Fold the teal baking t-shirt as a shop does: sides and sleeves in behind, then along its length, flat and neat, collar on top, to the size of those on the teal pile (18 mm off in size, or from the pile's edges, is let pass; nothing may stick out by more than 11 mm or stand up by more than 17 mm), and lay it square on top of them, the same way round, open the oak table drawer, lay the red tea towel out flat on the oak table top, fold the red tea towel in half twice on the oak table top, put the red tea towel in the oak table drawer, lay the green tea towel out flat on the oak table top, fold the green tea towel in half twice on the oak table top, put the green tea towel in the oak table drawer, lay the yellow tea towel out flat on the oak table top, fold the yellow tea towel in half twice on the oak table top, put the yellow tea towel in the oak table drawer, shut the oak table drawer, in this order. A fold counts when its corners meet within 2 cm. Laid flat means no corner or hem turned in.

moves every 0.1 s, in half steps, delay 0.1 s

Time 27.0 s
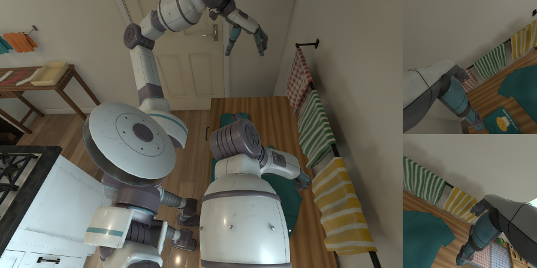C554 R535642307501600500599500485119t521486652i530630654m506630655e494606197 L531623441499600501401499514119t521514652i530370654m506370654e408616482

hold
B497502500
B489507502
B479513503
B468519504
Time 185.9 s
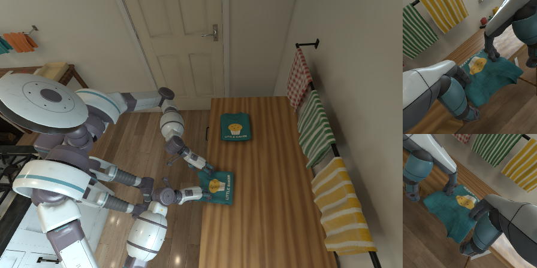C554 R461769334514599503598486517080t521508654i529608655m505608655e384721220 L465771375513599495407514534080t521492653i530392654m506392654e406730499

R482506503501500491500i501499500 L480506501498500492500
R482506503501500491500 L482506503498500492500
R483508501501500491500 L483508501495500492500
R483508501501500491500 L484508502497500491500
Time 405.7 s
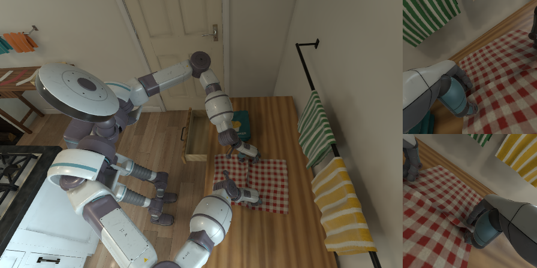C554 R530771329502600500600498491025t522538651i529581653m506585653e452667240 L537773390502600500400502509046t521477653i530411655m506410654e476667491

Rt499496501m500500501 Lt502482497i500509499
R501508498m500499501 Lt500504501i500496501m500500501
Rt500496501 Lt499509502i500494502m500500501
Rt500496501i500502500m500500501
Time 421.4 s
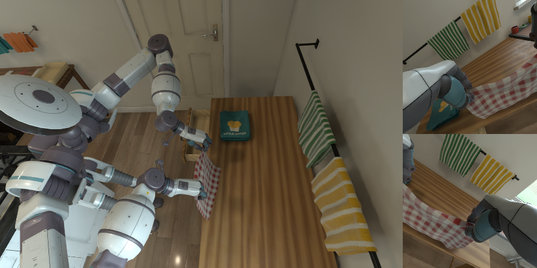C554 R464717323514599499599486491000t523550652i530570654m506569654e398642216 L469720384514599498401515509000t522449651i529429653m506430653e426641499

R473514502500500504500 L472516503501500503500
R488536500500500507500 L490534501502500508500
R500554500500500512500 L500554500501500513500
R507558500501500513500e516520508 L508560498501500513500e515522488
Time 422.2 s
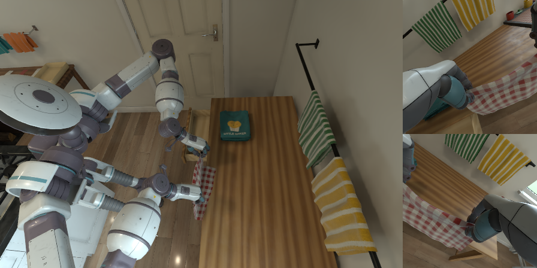C554 R463733322501600500600499491000t523550652i530570654m506569654e402648218 L468736384501600500400501509000t522449651i529429653m506430653e430647497

R555536495502500511500e522510517 L557536496501500513500e516510482
R564532493501500510500e524508518 L564530493501500513500e520506477
R564532493500500512500e526510522 L564530493500500512500e521506478
R563532495502500511500e528508523 L561532494501500510500e520506477
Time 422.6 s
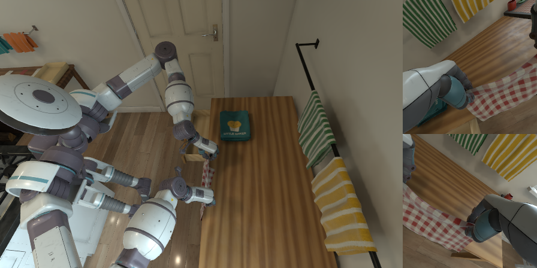C554 R475741321492600500599508491000t523550652i530570654m506569654e407650221 L480743383491600501401491509000t522449651i529429653m506430653e434648492

R560532496502500511500 L558530495501500510500e521508475
R555530495502500511500 L558528495501500510500e521510475
R551534495501500513500 L553534496500500512500e522512469
R551532495500500512500 L553534496500500512500
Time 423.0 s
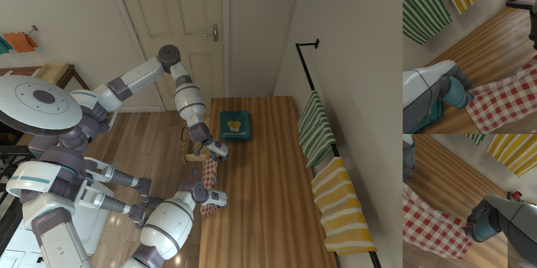C554 R487749320482598502598518492000t523550652i530570654m506569654e413652227 L492751382482598502402482509000t522449651i529429653m506430653e439650486

R555528495501500510500 L554528494500500512500
R550538496502502511500 L550536496501500513500
R553532496502502511500 L553532496501500513500
R551534495501500513500e531516534 L551532495500500512500e522516462
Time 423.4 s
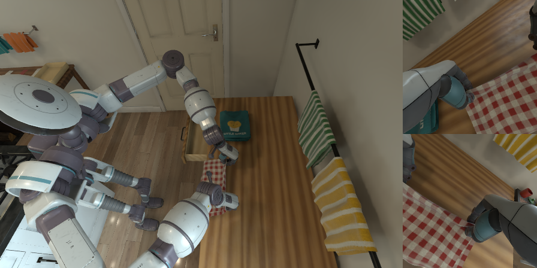C554 R499756319471596503595529491000t523550652i530570654m506569654e422656235 L505758381471596503405471509000t522449651i529429653m506430653e445655477

R551534495501500513500e531518537 L550534496501500513500
R553534496501500513500e532524539 L551534495501500513500
R550536496500500514500e531528541 L549536494500500514500
R545532496500500514500e531526544 L545534496500500514500
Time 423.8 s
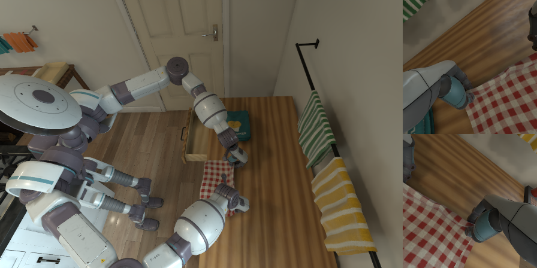C554 R510763318461592504592539492000t523550652i530570654m506569654e429661244 L515766380461592504409460509000t522449651i529429653m506430652e450660467

R538530496501500513500 L540528497501500513500t501489496
R530522498502500508500 L528520497502500508500
R520516499501500506500 L518514497501498506500
hold
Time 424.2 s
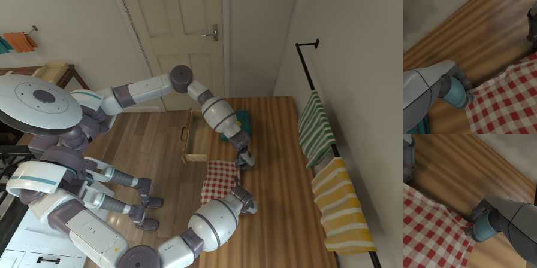C554 R517769318453588505588547493000t523550652i530570654m506569654e433667251 L522771379453588504412453508000t522449651i529429653m506430652e453665459

L503502499500500500500
L500500500
hold
hold
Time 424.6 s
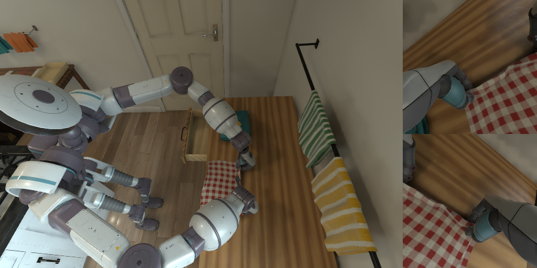C554 R517769318453588505588547492000t523550652i530570654m506569654e433667251 L522771379453588504412453508000t522449651i529429653m506430652e453666459

hold
hold
R500500500
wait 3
R492490502499500497500 L492488502499500497500
R480476501497500493500 L482476503500500493500
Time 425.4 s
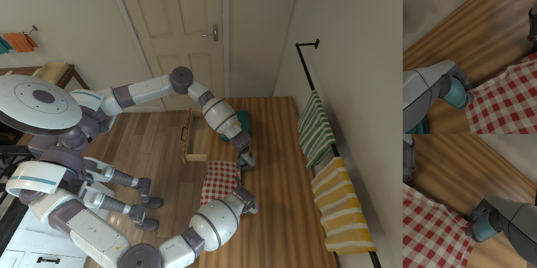C554 R517769318454588505588547492000t523550652i530570654m506569654e433667251 L522771379453588504412453508000t522449651i529429653m506430652e453666459

R468458501498500489500 L469460504499500487500
R460448503500500486500e472458458 L459450505498500484500e480456546
R458446502498500484500e466456457 L456446505498500484500e480454546
R458446502498500484500e468460461 L457446503500500486500e477458543
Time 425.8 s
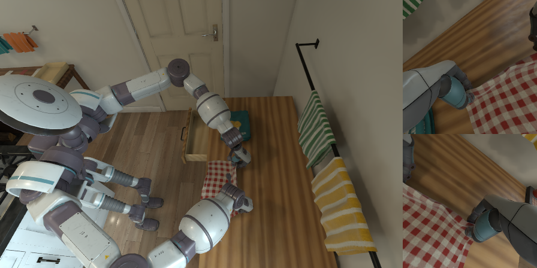C554 R510760318462593503592538492000t523550652i530570654m506569654e429660244 L515762380462593503408462508000t522449651i529429653m506430652e450659467

R458450502499500487500e469464463 L459450505499500487500e477464540
R459448505499500490500e469468466 L459448505499500487500
R459448505499500490500e470468469 L459448505499500490500
R460446503499500490500 L459448505501500491500
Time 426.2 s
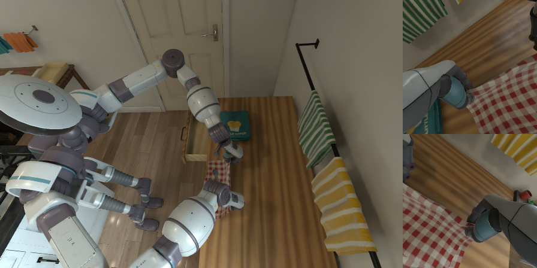C554 R501749319472596502596528491000t523550652i530570654m506569654e422652236 L507751381473596502404473508000t522449651i529429653m506430653e445650476

R460448503498500492500 L459446505500500493500
R460448503498500492500 L458448502498502492500
R459448505498500492500 L460448503499502490500
R459448505498500492500 L459450505501500491500e478470524
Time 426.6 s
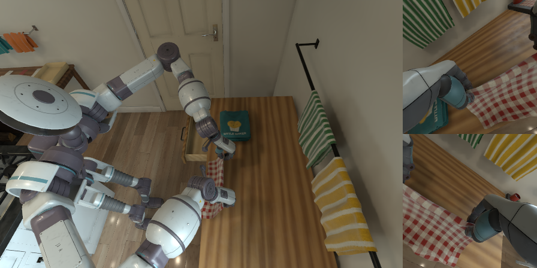C554 R493737320480598502598520491000t523550652i531570654m506569654e416647230 L498740381480598501402480509000t522449651i529429653m506430653e439645484

R459448505499498490500 L459448505501500491500e477472525
R460448503499500490500 L458448502498500492500e477472521
R457454503500500493500e475480484 L456452505500500493500
R461444506500500493500e474470485 L459446505500500493500
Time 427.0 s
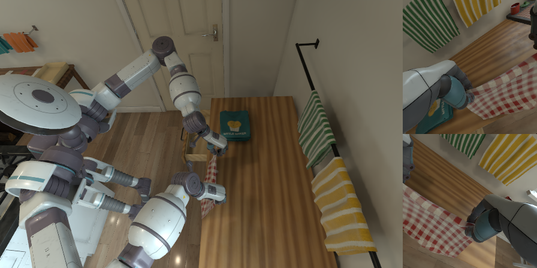C554 R483725321489599501599511491000t523550652i531570654m506569654e408640224 L488727382488599501401488509000t522449651i529429653m506430653e433638490

R462440504499500494500e474470485 L460442503500500493500
R460440503499500494500e472472484 L459440505499500494500
R459440505499500494500 L457438503500500496500
R456448505498500496500 L456448505500500496500
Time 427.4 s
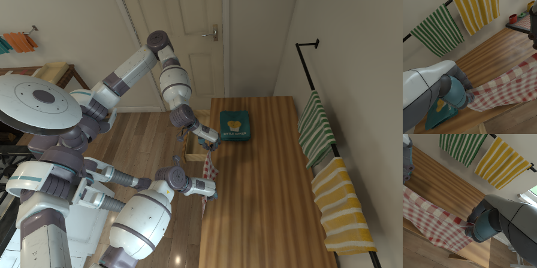C554 R475712322494600501599506491000t523550652i531570654m506569654e402634221 L479714383494600500401494509000t522449651i529429653m506430653e427633495

R453464503499500497500 L455464504500500496500
R450480504499500497500 L450482504
R440498504e483494489 L440500504501500498500e486492510
R432510506e485496490 L432512506e487498513
